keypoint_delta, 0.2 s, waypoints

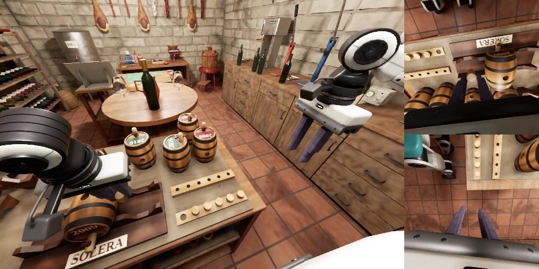R 286 291 278, 0 100 0, -16 0 99, 38. L -223 356 185, -8 97 25, -95 0 -32, 27. Base. Head -19 39. Camera 561, 0 63 78, 100 0 0

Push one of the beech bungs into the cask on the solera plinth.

R500500500500499499500499499 L441488497524500509473500492 B500500500
